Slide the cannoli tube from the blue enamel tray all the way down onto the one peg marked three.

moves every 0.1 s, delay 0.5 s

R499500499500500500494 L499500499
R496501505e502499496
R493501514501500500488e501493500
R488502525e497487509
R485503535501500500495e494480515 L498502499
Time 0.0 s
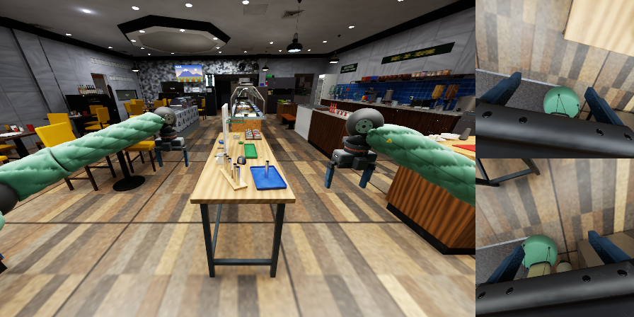C523 R592578369500600500600500499110e675576295 L425580416500600500600500500110e339559326

R482503544e491474519
R481503548502500500494e487472523 Le509496510
R480504550 L499500498
R480504551502500500494e478494531 Le510500510
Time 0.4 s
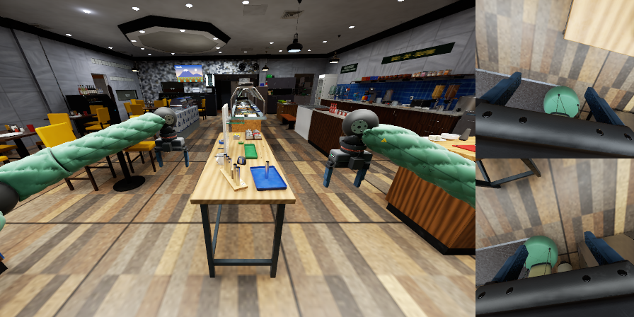C523 R590579373500600501600500499098e674575297 L425580416500600500600500500110e339559326

R480505551502500500500e476496531
R480504551503500500494e473501531
R479504552
R479504551503500500495 L499500499
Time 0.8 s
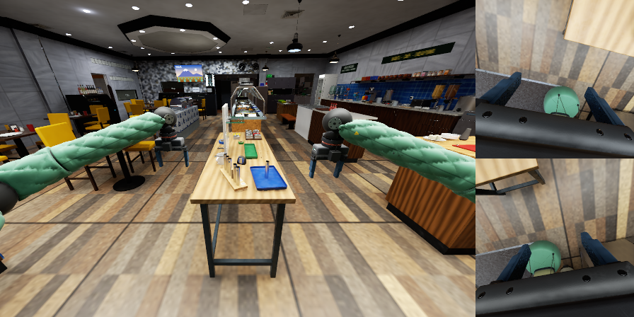C523 R583580393500600502600500499087e668563307 L425580416500600500600500500110e339559326

R479506551
R480507551503500500494
R480508550
R480509551503500500496
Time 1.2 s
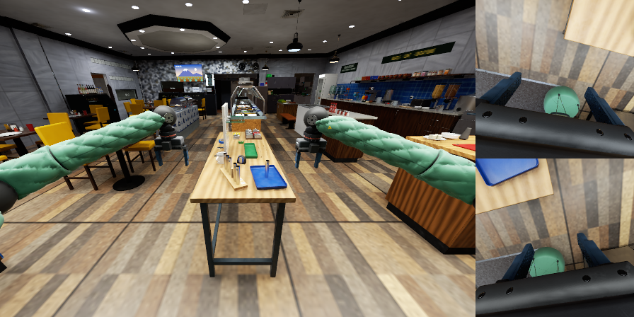C523 R575582415500600503600500499075e656560322 L425579416500600500600500500110e339558326

R479511550
R480513549
R480514549503500500500
R481516549
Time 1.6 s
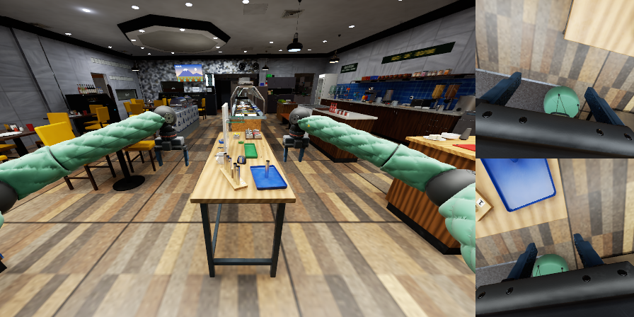C523 R567585437500600506600500499064e641560336 L425579416500600500600500500110e339558325

R482517547503500499500
R482518545
R484516537502500500500
R486515531502500500500
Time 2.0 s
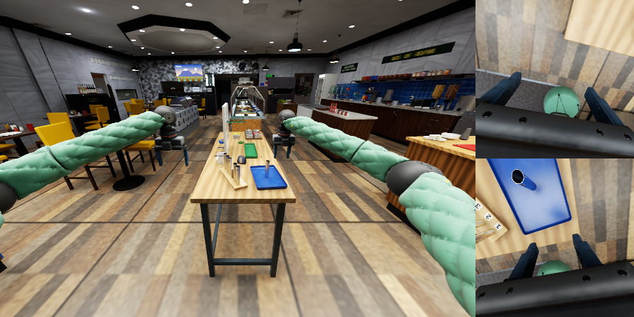C523 R558590459500600507600500499060e623559348 L425579416500600500600500500110e339558325

R490512523
R493508514502500500500
R496505507502500500500
hold
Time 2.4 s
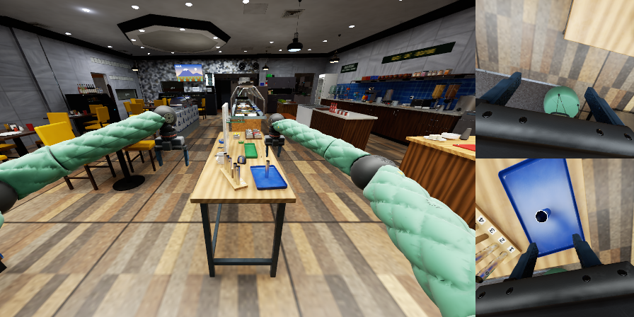C523 R551597480500600510600500499060e602559358 L425579416500600500600500500110e339558325

hold
hold
R499501498
R499510497
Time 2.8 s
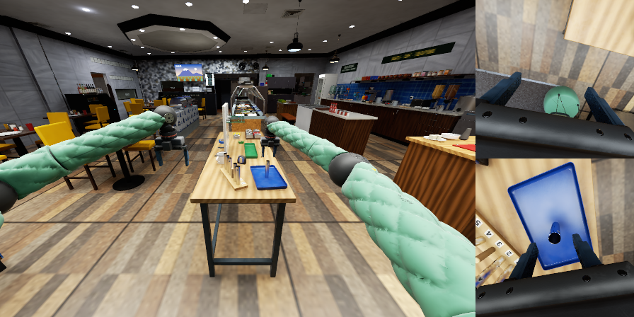C523 R548601489500599511600500499060e586558362 L425579415500600500600500500110e339558325

R498520497
R499527497 L499501499
R499529498500500500488
R499524498
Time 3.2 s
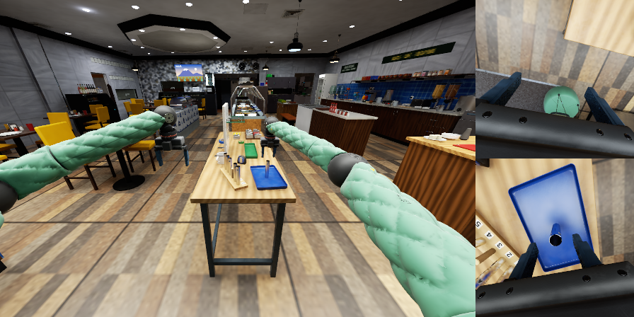C523 R547602489500599512600500499060e585559362 L425579415500600500600500500110e339558325

R498515498
R499507498
hold
hold
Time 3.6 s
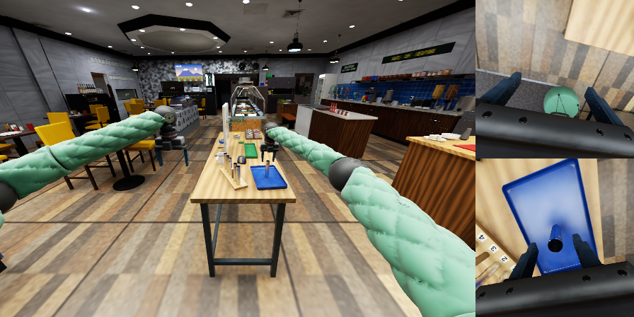C523 R548611489500599512600500499060e586563362 L425579415500600500600500500110e339558325

R499500498500500500460
R499500498500500500460
R499500498500500500460
hold
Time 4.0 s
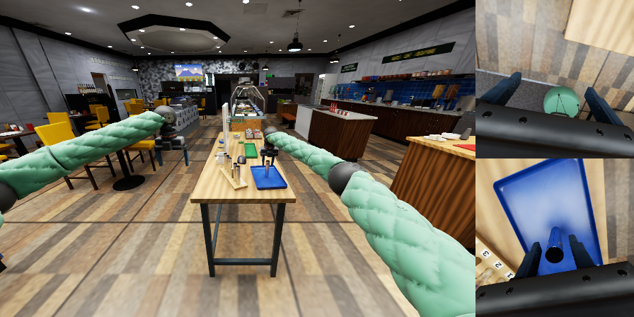C523 R547617489500599512600500499048e587566362 L425579415500600500600500500110e339558325

R499500498500500500473
hold
hold
hold
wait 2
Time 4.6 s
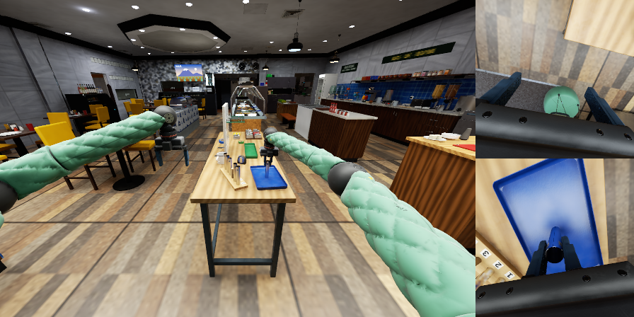C523 R547617489500599512600500499024e587567362 L425579415500600500600500500110e339558325

hold
hold
R498500497
hold
R498500497
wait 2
R498490498
R496479498
R494465498501499500500
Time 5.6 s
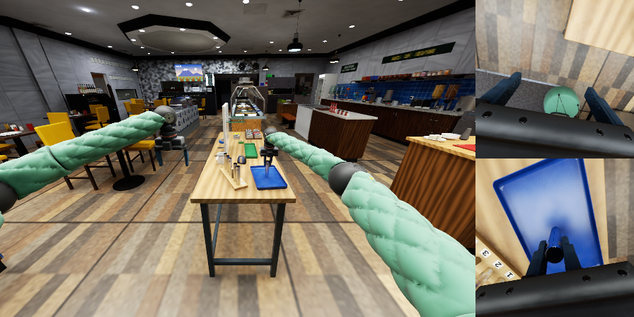C523 R547617488500599512600500499024e587567362 L425579415500600500600500500110e339558325

R491457497
R485452497500499500500
R479452496
R471452496500499499500
R465457495500498499500
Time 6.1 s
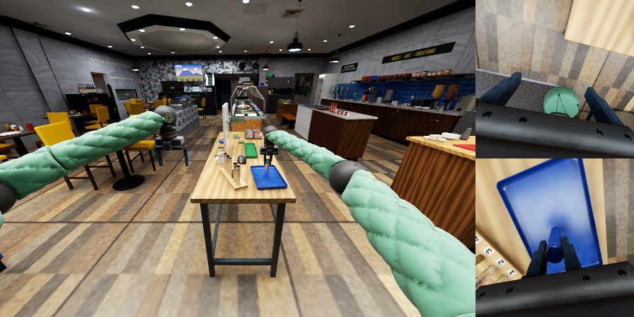C523 R547613488500599512600500499024e587565362 L425579415500600500600500500110e339558325

R457467493
R451474493500499500500
R449483493500499500500
R446489492
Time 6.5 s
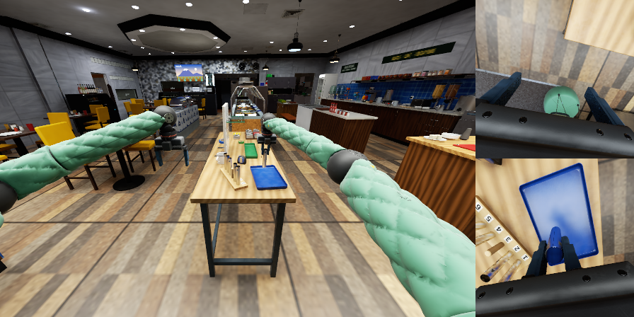C523 R541594488499599512600500501024e583554363 L425579415500600500600500500110e339558325

R448496493500499500500
R449499493
R457501493501499500500
R467501494501499500500
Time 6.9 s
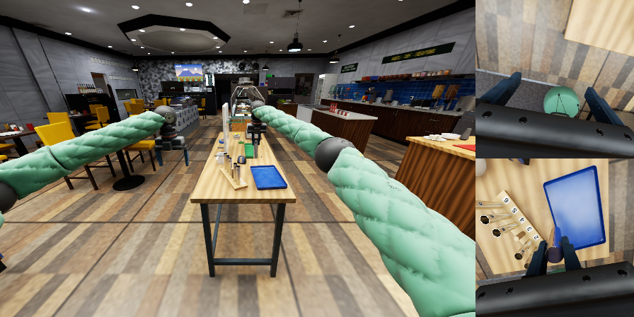C523 R524578486500599512600500503024e570546364 L425579415500600500600500500110e339558325

R477500495
R483500496500499500500
hold
R497500497
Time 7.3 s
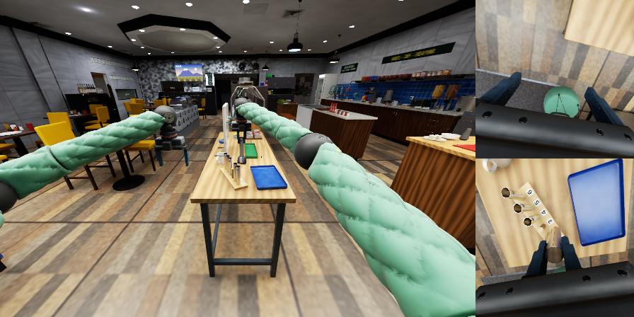C523 R501575483499599512600500505024e553543364 L426579415500600500600500500110e340558325

hold
hold
R499510498
R499520497
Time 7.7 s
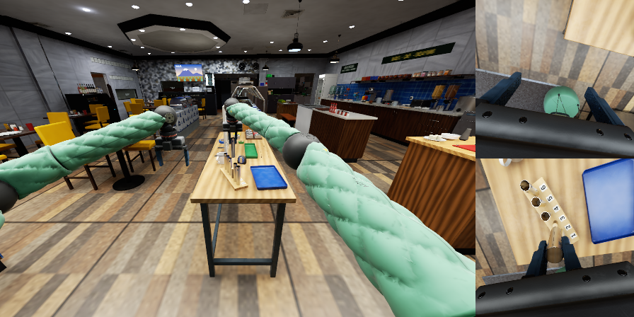C523 R491576482499599512600500506024e545542364 L426579415500600500600500500110e340558326

R499529497 L499501499
R500533498
R499531498
R499523498
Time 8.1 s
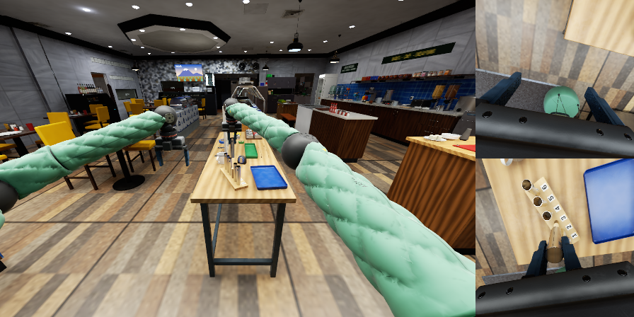C523 R490576482499599512600500506024e545542364 L426579415500600500600500500110e340558326

R498516497
R499511498
R499508498
R499507498
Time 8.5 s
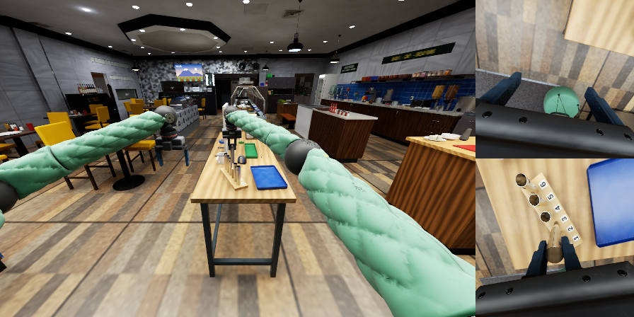C523 R490587482500599512600500506024e549549365 L426579416500600500600500500110e340558326

R500504498
hold
hold
hold
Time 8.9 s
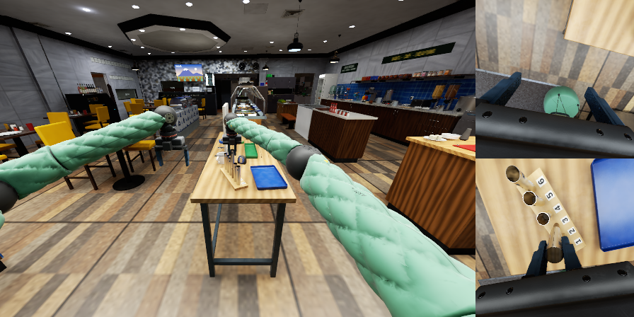C523 R490595482499599512600500506024e550553365 L426579415500600500600500500110e340558325

R499510498
R499520498
R499528499e495522500 Le510501511
R499528499
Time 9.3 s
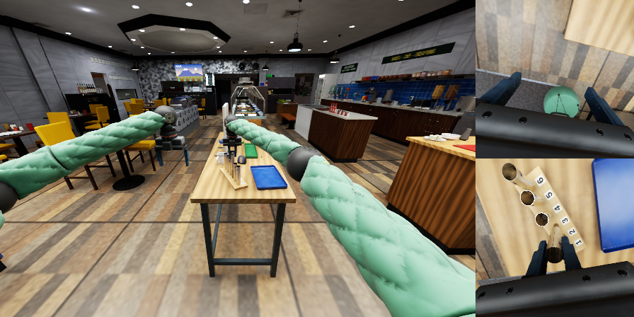C523 R490597482499599512600500506024e551554365 L426579415500600500600500500110e340558325

R499525498
R499517498
R499510498
R499507498
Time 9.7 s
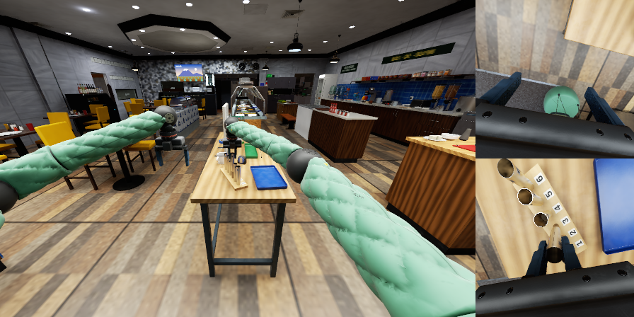C523 R490601482499599512600500506024e551557365 L426579415500600500600500500110e340558326

hold
R500502498
hold
hold
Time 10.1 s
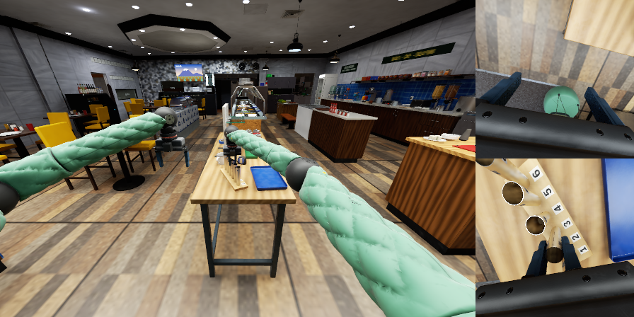C523 R490613482499599512600500506024e551564365 L426581415500600500600500500110e340559325

R499500498
hold
hold
hold
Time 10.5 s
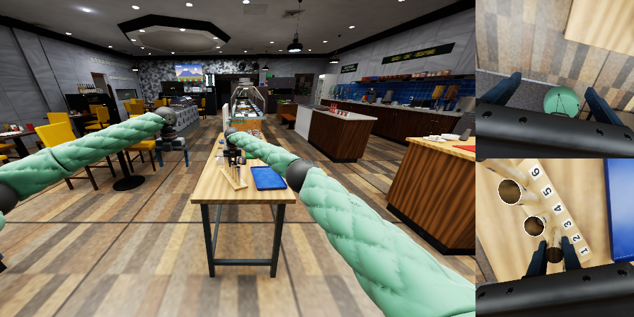C523 R490614482499599513600500506024e552565365 L426580415500600500600500500110e340559326

hold
hold
hold
hold
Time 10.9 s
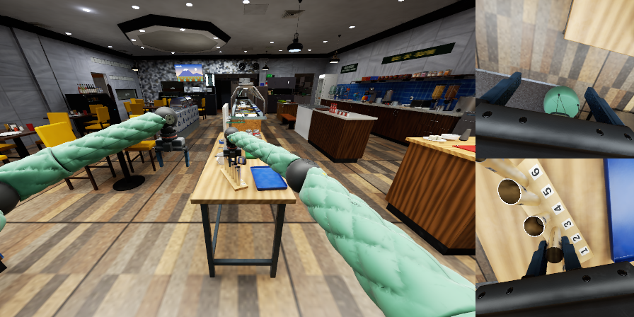C523 R490614482499599512600500506024e552565365 L426581415500600500600500500110e340559326

R499500498500500500521
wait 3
R500498498500500500530
R500492498
R499484499500500500524
R499474499
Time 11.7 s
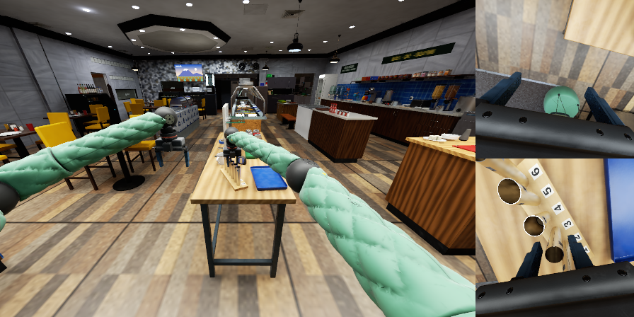C523 R490614482499599512600500506045e552565365 L426580415500600500600500500110e340559326

R499466498500500500515
R499463498
R499465498500500500504
R499469498
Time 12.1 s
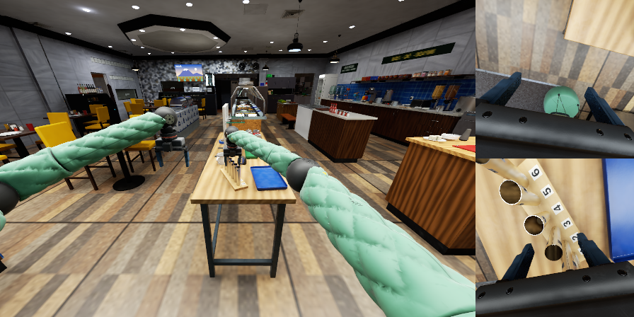C523 R490612482499599512600500506086e552564365 L426581415500600500600500500110e340559326

R499475498
R499483498
R499489498
R499494498
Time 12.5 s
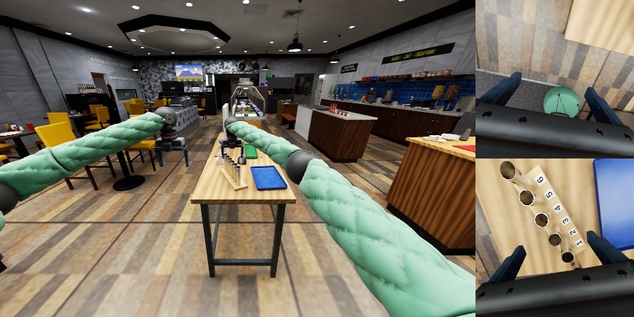C523 R490598482499599512600500506110e551557365 L426580415500600500600500500110e340559326

hold
hold
hold
hold
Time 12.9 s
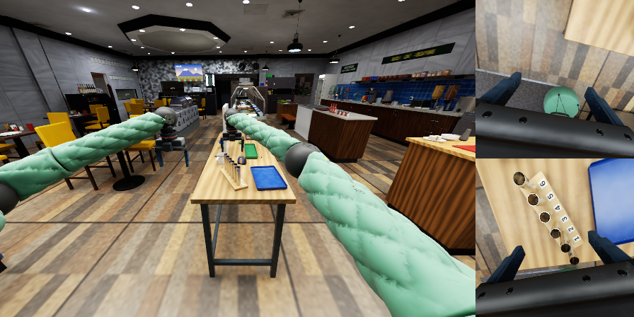C523 R490588482499599512600500506110e549551365 L426581415500600500600500500110e340559326

hold
hold
hold
hold
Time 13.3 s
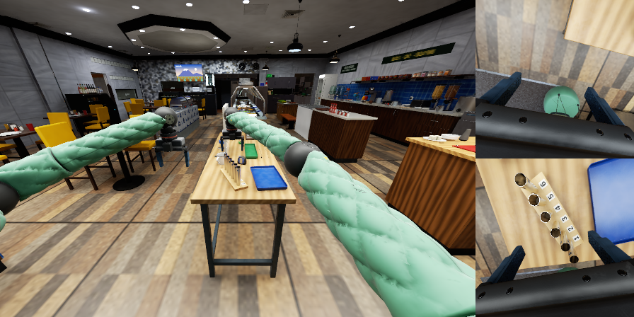C523 R490587482499599512600500506110e548550365 L426581415500600500600500500110e340559326

hold
hold
hold
hold
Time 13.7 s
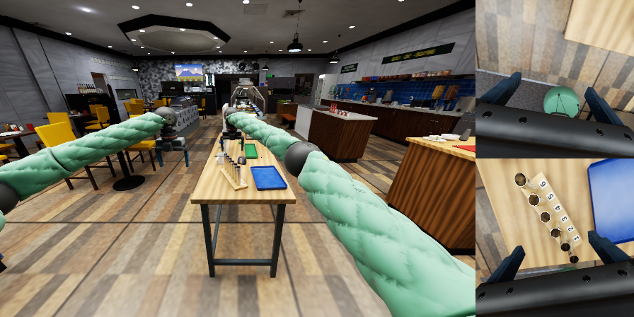C523 R490587482499599512600500506110e548550365 L426580415500600500600500500110e340559326

done
